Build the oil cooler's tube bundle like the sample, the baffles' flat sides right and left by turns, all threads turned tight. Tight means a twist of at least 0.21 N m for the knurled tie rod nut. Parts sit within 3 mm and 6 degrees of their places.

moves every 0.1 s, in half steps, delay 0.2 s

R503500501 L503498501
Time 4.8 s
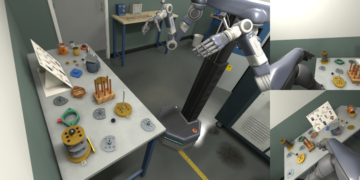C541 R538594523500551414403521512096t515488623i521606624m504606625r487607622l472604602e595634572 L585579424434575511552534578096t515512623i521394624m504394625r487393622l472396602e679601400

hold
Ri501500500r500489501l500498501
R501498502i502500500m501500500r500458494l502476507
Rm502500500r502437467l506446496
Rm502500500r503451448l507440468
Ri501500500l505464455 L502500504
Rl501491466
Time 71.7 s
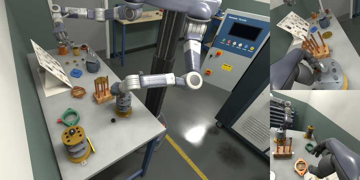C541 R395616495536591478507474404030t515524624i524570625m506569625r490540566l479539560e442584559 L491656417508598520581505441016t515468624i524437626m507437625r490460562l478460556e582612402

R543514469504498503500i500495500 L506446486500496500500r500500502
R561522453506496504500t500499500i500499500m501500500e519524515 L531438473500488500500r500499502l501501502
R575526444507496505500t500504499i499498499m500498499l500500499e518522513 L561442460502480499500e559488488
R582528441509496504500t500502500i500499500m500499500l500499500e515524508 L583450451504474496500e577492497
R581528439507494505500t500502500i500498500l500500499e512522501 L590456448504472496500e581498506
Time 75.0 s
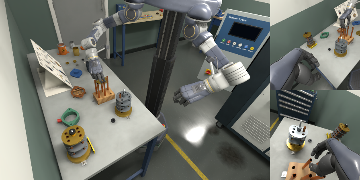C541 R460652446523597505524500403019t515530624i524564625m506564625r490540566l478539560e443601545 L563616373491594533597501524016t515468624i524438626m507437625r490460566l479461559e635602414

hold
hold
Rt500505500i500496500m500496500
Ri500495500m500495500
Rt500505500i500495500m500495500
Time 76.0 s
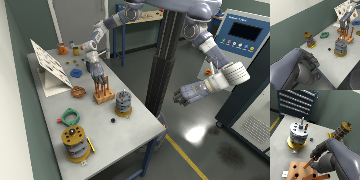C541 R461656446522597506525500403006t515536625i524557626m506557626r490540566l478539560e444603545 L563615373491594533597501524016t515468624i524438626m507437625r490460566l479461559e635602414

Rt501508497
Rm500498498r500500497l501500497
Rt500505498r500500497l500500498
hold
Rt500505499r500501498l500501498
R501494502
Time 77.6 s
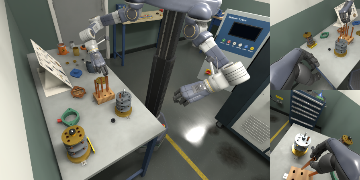C541 R465636444521597509541500409005t515537624i524557625m507557625r490541560l479541554e436593538 L563615373491594533597501524016t515468624i524438626m507437625r490460566l479461559e635602415

R556440474498466501500
R556442474498466501500
R556442474497468499500
R555442472497468499500e500464420
R554442475498466501500
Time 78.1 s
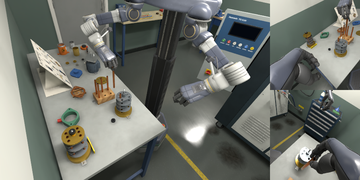C541 R480619436516598514571499429005t515537624i524557625m507557625r490542559l478541554e432585519 L563616373491594533597501524016t515468624i524438626m507437625r490460566l479461559e635602415

R554446475500468500500
R551468476499474498500
R546492479497482499500
R537500484497490499500e514494461
R528500488
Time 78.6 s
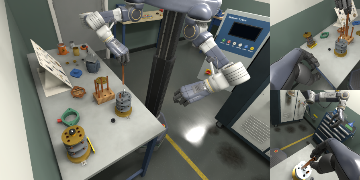C541 R494605428511598517588498453005t515537624i524557625m507557625r490542559l478541554e434577497 L563616373491594533597501524016t515468624i524438626m507437625r490460566l479461559e635602415

R518500495
R511500499
hold
hold
hold
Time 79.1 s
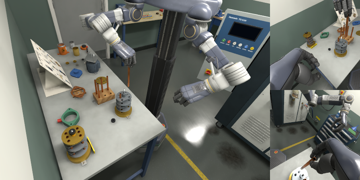C541 R501606425511598517590497457005t515537624i524557625m507557625r490542559l478541554e436576491 L563616373491594533597501524016t515468624i524438626m507437625r490460566l479461559e635602415

hold
hold
hold
R498498505
hold
hold
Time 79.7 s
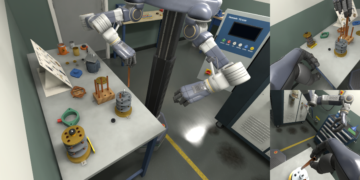C541 R501606425511598517590497457005t515537624i524557625m507557625r490542559l478541554e436576491 L563616373491594533597501524016t515468624i524438626m507437625r490460566l479461559e635602415

hold
R501514502
R501532502498500501500
R500544504499500503500t501506498
R500548504499500503500e501518506
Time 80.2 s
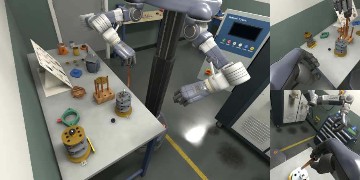C541 R501607425511598517590497457005t515537624i524557625m507557625r490542559l478541554e436577491 L563616373491594533597501524016t515468624i524438626m507437625r490460566l479461559e635602415

R499546503e501516506
R499542503499500503500
R499530503
R500518504
hold
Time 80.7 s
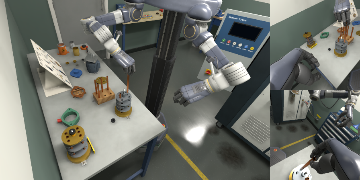C541 R501620425509598516590499457005t515537624i524557625m507557625r490542559l478541554e437582493 L563616373491594533597501524016t515468624i524438626m507437625r490460566l479461559e635602415

hold
hold
hold
hold
R501500502
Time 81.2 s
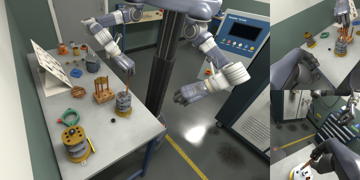C541 R501622425509598516590499457005t515537624i524557625m507557625r490542559l478541554e437584493 L563616373491594533597501524016t515468624i524438626m507437625r490460566l479461559e635602415

R503502501
R503504501
R501504502
R501504502
R501504502
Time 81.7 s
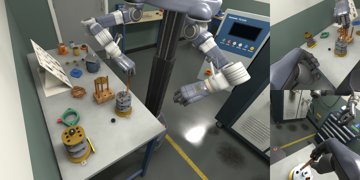C541 R502623425509598516590499457005t515537624i524557625m507557625r490542559l478541554e437584493 L563616373491594533597501524016t515468624i524438626m507437625r490460566l479461559e635602415

R501510502
R499514503
R500510504
hold
hold
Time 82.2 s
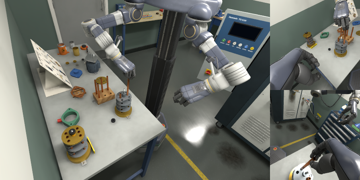C541 R502626424509598516590499457005t515537624i524557625m507557625r490542559l478541554e438585493 L563616373491594533597501524016t515468624i524438626m507437625r490460566l479461559e635602415

hold
R496516504
R494536505
R496554506e505524509
R500564504e508528507
R499568503e510530506
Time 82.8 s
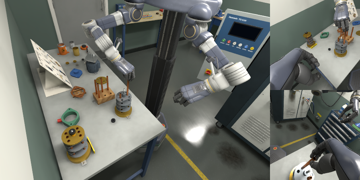C541 R501630425509598516590499457005t515537624i524557625m507557625r490542559l478541554e438588494 L563616373491594533597501524016t515468624i524438626m507437625r490460566l479461559e635602415

R499568503e512532505
R499564503e512530505
R499558503e513526503
R501544502e510520502
R502532504t501504499i500498500e507514501
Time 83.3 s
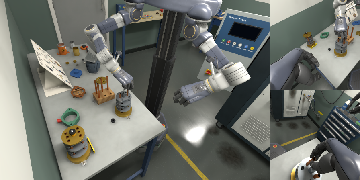C541 R501648425509598516590499457005t515537624i524557625m507557625r490542559l478541554e441596496 L563616373491594533597501524016t515468624i524438626m507437625r490460566l479461559e635603415

R500518504t500501500i500499500m500499500
R499506503t500499500i500501500m500501500
Rt500498500i500502500m500503500
Rt500497500i500504500m500504500
Rt500497500m500504500
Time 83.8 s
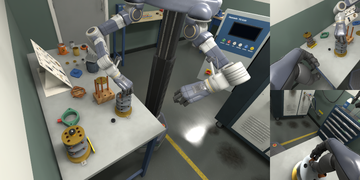C541 R501656425509598516590499457006t515536624i524557626m507557625r490542559l478541554e443599496 L563616373491594533597501524016t515468624i524438626m507437625r490460566l479461559e635602415

Rt500497500r500500502l500500502
Ri500501500r500498503l500500503
Rr500498504
R499494503t500499500
R496472502500502500500i499501500r500500502l500500502
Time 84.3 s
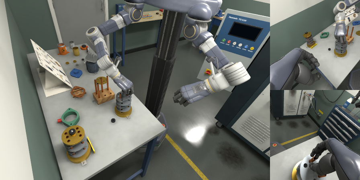C541 R501656425509598516590499457014t515532624i524561626m507562625r490541561l478540555e443600496 L563616373491594533597501524016t515468624i524438626m507437625r490460566l479461559e635602415

R491446500500504500500t500498500i499502500m500502500r500500502
R476434514500514500500
R459436534502526499500l501499502e467474559
R448450549502534499500r500500501e469480581
R445466555502538499500l500499501e477488592
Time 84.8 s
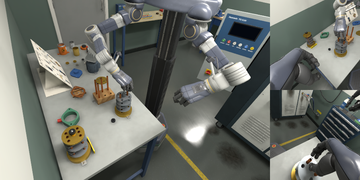C541 R499647425509598516588499452018t515530624i523563625m507563625r490540565l478541558e440596498 L563616373491594533597501524016t515468624i524438626m507437625r490460566l479461559e635602415

R441484557501538497500l500499500e487496598
R439496558502536499500
R440504559502536499500
R440508559502538499500
R441508561504538498500e523502598
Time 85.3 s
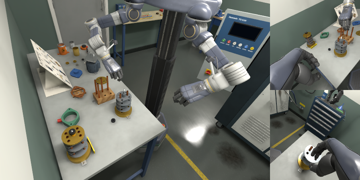C541 R483639439515598513566499425019t515530624i523563626m507564625r490540566l479539560e435593524 L563616373491594533597501524016t515468624i524438626m507437625r490460566l479461559e635603415

R439508562504536498500e529500593
R439512560502536499500e536502589
R446520557502534499500e542506582
R467534541502524499500e537512555
R489544523500512500500e527518527
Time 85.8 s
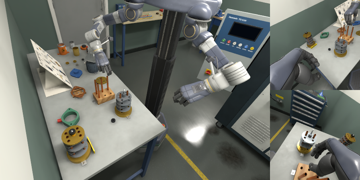C541 R467641455521598508536500407019t515530624i523564626m507564625r490540566l479539560e442595552 L563616373491594533597501524016t515468624i524438626m507437625r490460566l479461559e635602415

R500532509500504500500
hold
hold
hold
R502498504
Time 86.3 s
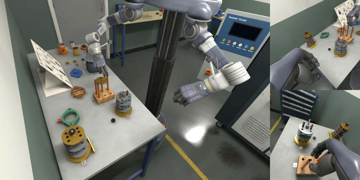C541 R463649461522597505524500403019t515530624i523563626m507564625r490540566l479539560e449598560 L563616373491594533597501524016t515468624i524438626m507437625r490460566l479461559e635602414

hold
hold
R503500501
hold
hold
hold
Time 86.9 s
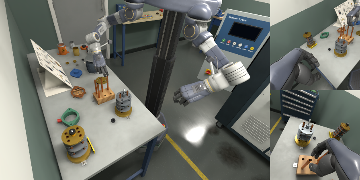C541 R463649461522597505524500403019t515530624i523563626m507564625r490540566l479539560e449598560 L563615373491594533597501524016t515468624i524438626m507437625r490460566l479461559e635602414

R504514503
R506528504
R506532504
R506528504
R504516504
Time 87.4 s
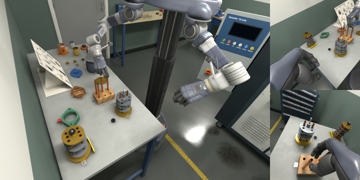C541 R464653461522597505524500403019t515530624i523563626m507564625r490540566l479539560e450600560 L563615373491594533597501524016t515468624i524438626m507437625r490460566l479461559e635602414

hold
hold
Rt500504500i500495500m500496500
Rm500495500
Rt500504500i500494500m500495500
Rt500504500i500494500m500495500
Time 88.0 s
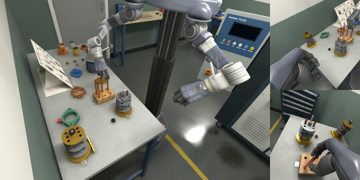C541 R464656461522597505524500403017t515531624i523562626m507563625r490540566l479539560e451601560 L563615373491594533597501524016t515468624i524438626m507437625r490460566l479461559e635602414

Rt500504500i500494500m500495500
Rt499500500i500494499m500495500
Rt500503499i500498499m499499499
Rt501507498i499498499m499499499r500501498l500501498
Rr500500497l501500497
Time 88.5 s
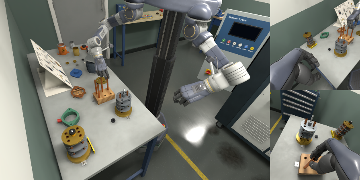C541 R464656461522597505524500403006t515535625i524555626m507556626r490540566l479539560e451601560 L563615373491594533597501524016t515468624i524438626m507437625r490460566l479461559e635602414

Rt501507498i499497499m500497499r500500497l501500497
Rt501505499m500498499r500500497l500500498
Rl500501498
Rr500501498
hold
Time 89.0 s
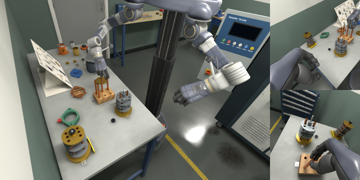C541 R464656461522597505524500403005t515536624i524555626m506556625r490540562l479539556e451601560 L563615373491594533597501524016t515468624i524438626m507437625r490460566l479461559e635602414

hold
hold
R500500500
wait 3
R501476502
R501452502
R502438504500496500500e479468499
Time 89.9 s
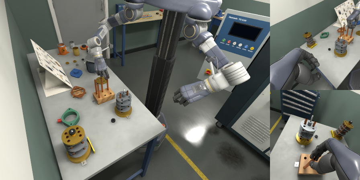C541 R464656461522597505524500403005t515536625i524555626m506556625r491541561l479540555e451601560 L563615373491594533597501524016t515468624i524438626m507437625r490460566l479461559e635602414

R501432502500488500500
R503432501500478500500
R503436501500468500500t500506498
R502436499500464500500m500497499r499501499l500500499
R502436499500464500500e466466464
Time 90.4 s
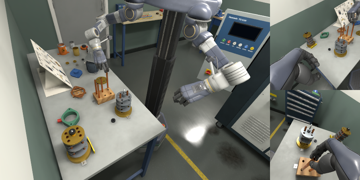C541 R464642461521597507530500405005t515536625i524555626m506556625r491541561l479540555e445594558 L563615373491594533597501524016t515468624i524438626m507437625r490460566l479461559e635602414

R503436501497464499500e469464462
R503438501497464499500e472466463
R503438501500466500500
R504438500500466500500
R505442497500464500500
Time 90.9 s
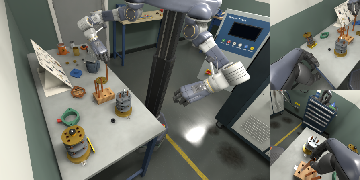C541 R464623461517598513563499422004t515536624i524555626m506556625r490542560l478540554e437585549 L563615373491594533597501524016t515468624i524438626m507437625r490460566l479461559e635602414

R505450497500464500500
R509456495500464500500e482468446
R512462492499464498500e485470447
R516470487499464498500
R521476485500466500500
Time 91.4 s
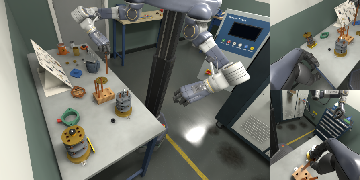C541 R465608460512598517585499448004t515536624i524555626m506556625r490542560l478540554e431577536 L563616373491594533597501524016t515468624i524438626m507437625r490460566l479461559e635602414

R528484479498466501500
R532488475498464501500
R537494470500464500500
R539498467500466500500e508488418
R542500463499466498500e512484418
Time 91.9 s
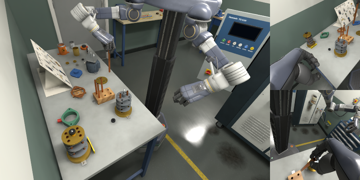C541 R471602454506598519598498479004t515536624i524555626m506556625r490542560l478540554e429573519 L563615373491594533597501524016t515468624i524438626m507437625r490460566l479461559e635602414

R544498462499464498500
R545498461500464500500
R547500460498466501500e528476418
R547500460497466499500e533466423
R545500461497466499500e538474425
